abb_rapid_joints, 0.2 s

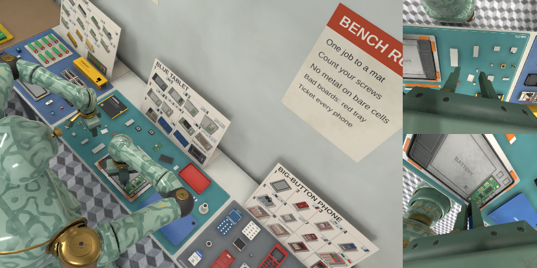R joints 88 18 -96 112 120 -114 -104, 359 -52 71, -10 -14 -99, 83 -55 0, 11. L joints 85 52 -89 122 110 -104 93, 406 210 85, 0 0 -100, 18 98 0, 43. Torso joints 294. Base. Camera 57 -499 1282, 48 27 -84, 68 -72 15
T_ROB_R: MoveAbsJ [87.5,18.1,-96.0,111.8,119.9,-113.7,-104.1], vmax, fine, tool0;
T_ROB_R: g_MoveTo 11.0;
T_ROB_L: MoveAbsJ [84.6,52.4,-88.6,122.5,110.1,-104.3,92.8], vmax, fine, tool0;
T_ROB_L: g_MoveTo 43.1;
Set_torso [294.2];
Set_base [0.0,0.0,0.0];

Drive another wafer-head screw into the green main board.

T_ROB_R: MoveAbsJ [89.2,21.0,-97.3,111.6,119.6,-106.2,-82.8], vmax, fine, tool0;
T_ROB_R: g_MoveTo 0.0;
T_ROB_L: MoveAbsJ [84.7,52.4,-88.6,122.6,110.2,-104.4,92.8], vmax, fine, tool0;
Set_base [0.0,-0.1,0.0];
